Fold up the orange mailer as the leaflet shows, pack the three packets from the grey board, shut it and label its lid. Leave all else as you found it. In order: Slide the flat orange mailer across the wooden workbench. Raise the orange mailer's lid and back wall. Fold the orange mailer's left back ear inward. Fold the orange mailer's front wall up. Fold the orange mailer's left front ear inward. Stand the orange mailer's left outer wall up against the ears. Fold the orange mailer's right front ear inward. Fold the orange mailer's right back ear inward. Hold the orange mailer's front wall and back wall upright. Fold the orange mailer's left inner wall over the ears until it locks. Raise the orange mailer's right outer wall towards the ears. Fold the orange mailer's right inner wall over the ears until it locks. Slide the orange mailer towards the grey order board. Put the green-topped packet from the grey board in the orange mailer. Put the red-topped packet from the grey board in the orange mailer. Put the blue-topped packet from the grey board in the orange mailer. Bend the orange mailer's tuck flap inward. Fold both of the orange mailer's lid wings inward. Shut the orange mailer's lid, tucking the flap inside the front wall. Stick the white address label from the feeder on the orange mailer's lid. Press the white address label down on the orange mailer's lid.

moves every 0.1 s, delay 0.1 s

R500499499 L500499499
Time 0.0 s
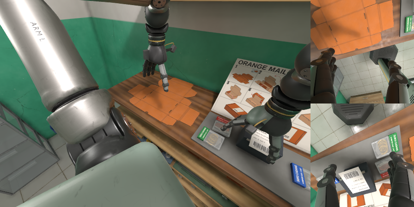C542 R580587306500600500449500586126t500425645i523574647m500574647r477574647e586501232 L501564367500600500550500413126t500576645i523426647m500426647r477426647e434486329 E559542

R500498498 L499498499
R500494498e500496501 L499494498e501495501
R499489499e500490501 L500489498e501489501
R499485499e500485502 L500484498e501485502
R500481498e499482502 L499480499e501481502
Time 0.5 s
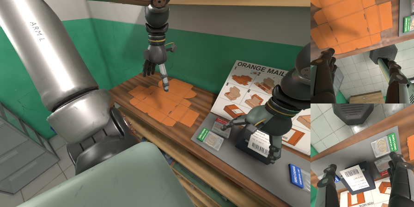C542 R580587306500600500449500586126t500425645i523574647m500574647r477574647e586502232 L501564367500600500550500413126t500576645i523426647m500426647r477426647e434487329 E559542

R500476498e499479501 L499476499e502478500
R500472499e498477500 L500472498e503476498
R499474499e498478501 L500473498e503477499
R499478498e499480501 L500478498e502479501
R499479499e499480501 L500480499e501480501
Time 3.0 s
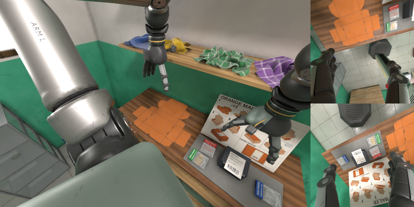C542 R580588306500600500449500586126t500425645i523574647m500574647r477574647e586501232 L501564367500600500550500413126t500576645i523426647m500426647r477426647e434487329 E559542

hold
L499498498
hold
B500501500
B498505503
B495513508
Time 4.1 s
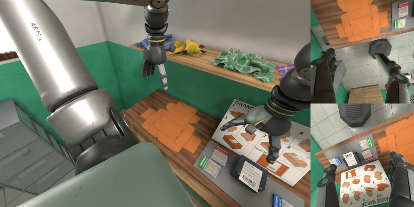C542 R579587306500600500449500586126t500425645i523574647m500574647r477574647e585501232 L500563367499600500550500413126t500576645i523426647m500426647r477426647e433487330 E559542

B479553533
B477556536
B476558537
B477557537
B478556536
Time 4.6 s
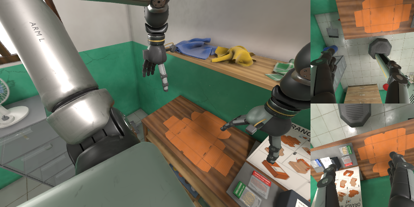C542 R579588306500600500449500586126t500425645i523574647m500574647r477574647e585501231 L501564367499600500550500413126t500576645i523426647m500426647r477426647e434486329 E559542

B479553534
B481548530
B483543527
B486537524
B489529519
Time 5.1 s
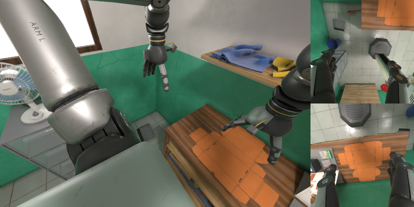C542 R580587305500600500449500586126t500425645i523574647m500574647r477574647e587501230 L502564366500600499550500413126t500576645i523426647m500426647r477426647e435486328 E559542

B492521514
B495513508
hold
hold
hold
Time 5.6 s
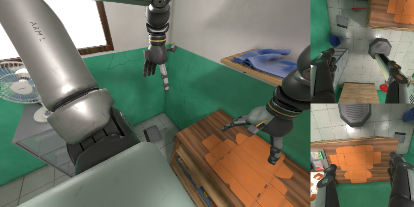C542 R581587305500600500449500586126t500425645i523574647m500574647r477574647e587501230 L502564366500600499550500413126t500576645i523426647m500426647r477426647e436486328 E559542

hold
hold
R497499500
E492501
E470503
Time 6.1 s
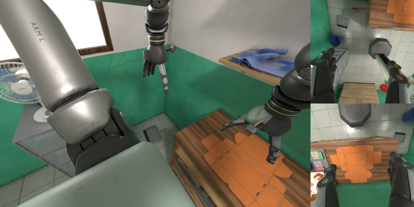C542 R580587306500600500449500586126t500425645i523574647m500574647r477574647e586501232 L501564367500600500550500413126t500576645i523426647m500426647r477426647e434486329 E559542

E438505
E406508
L500499498 E379510
E362512
E356512
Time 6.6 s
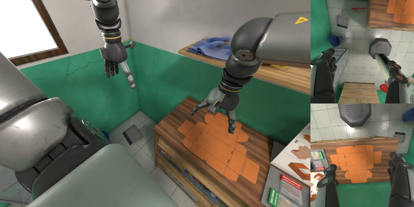C544 R550587330500600500422500563126t500425645i523574647m500574647r477574647e581501262 L455563360500600500577500436126t500576645i523426647m500426647r477426647e405486301 E539544

E363512
E382510
E410508
E445505
hold
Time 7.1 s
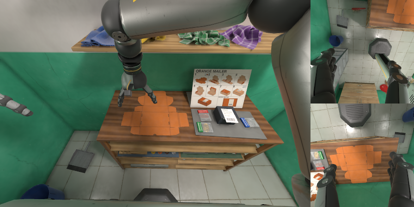C547 R476586341500600500400500498126t500425645i523574647m500574647r477574647e544500310 L384562302500600499600500501126t500576645i523426647m500426647r477426647e384485225 E499547

hold
hold
hold
hold
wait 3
L499501498501497499500
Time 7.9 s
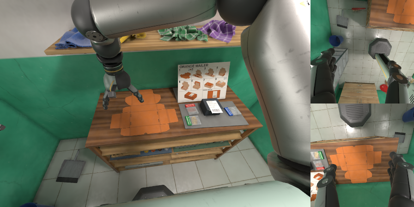C548 R466586338500600500401500489126t500425645i523574647m500574647r477574647e537499314 L379562291500600499599500510126t500576645i523426647m500426647r477426647e386485215 E493548

L496503498502494497500
L494505498503492496500
L493508498504489495500e490512492
L491511498504486493500
L490513498504484491500
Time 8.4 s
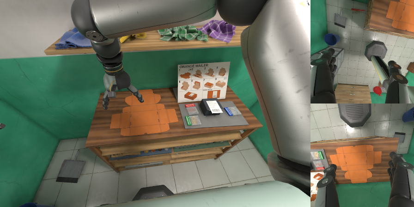C548 R466586338500600500401500489126t500425645i523574647m500574647r477574647e537499314 L376565291506600504597493522126t500576645i523426647m500426647r477426647e382489212 E493548

L490517499504482489500
L491522501504480488500e481529490
L492526504503479487500
L495528506502479485500
L499532509501478484500
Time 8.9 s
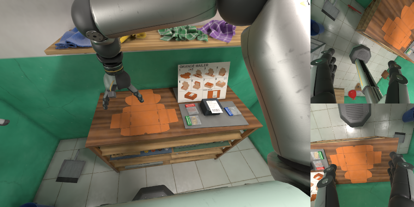C548 R466586338500600500401500489126t500425645i523574647m500574647r477574647e537499314 L370576292524596516579471554126t500576645i523426647m500426647r477426647e372504206 E493548

L503536513499478483500e477544502
L508538517497479482500e477547508
L513540521495480481500e480546514
L518539524493482482500e483542520
L524538527491483483500e484542524
